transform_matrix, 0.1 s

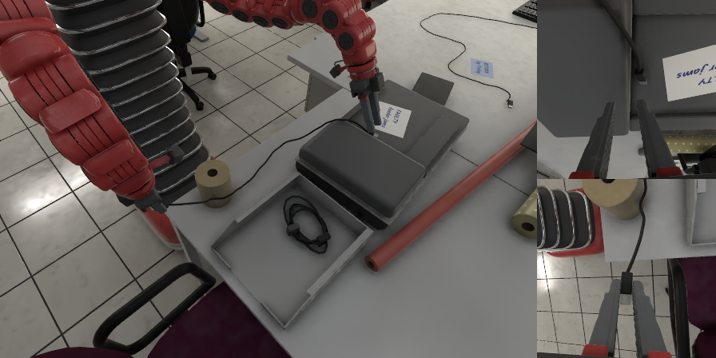R 563 -260 149, -22 18 -96, 95 -17 -25, 14. L 739 286 161, 49 5 -87, -13 99 -2, 26. Camera 981 -352 730, -42 43 -80, 69 72 2
right matrix: 0.207 0.953 -0.220 0.563 0.969 -0.170 0.177 -0.260 0.132 -0.250 -0.959 0.149; gripper: 0.014
left matrix: -0.862 -0.128 0.490 0.739 -0.119 0.992 0.049 0.286 -0.492 -0.017 -0.870 0.161; gripper: 0.026

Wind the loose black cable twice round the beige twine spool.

right matrix: 0.207 0.953 -0.222 0.563 0.969 -0.169 0.178 -0.261 0.132 -0.252 -0.959 0.150; gripper: 0.000
left matrix: -0.864 -0.169 0.475 0.741 -0.150 0.986 0.079 0.312 -0.481 -0.003 -0.877 0.153
